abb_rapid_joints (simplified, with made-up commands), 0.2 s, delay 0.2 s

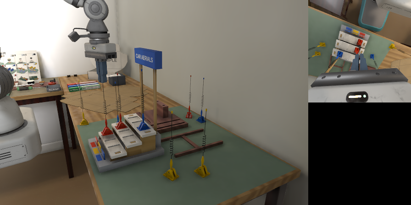R joints 24 0 124 0 56 -43, 393 -147 267, -1 0 -100, -33 94 1, 3. Torso joints 479. Base. Camera 159 -866 431, 50 80 -33, 85 -53 -1
MoveAbsJ [23.9,0.2,124.4,0.0,55.9,-43.3], v10, fine, tool0;
g_MoveTo 2.7;
Set_torso [479.0];
Set_base [0.0,0.0,0.0];

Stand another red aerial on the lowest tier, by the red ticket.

MoveAbsJ [23.7,0.5,124.6,0.1,55.2,-43.7], v10, fine, tool0;
g_MoveTo 0.0;
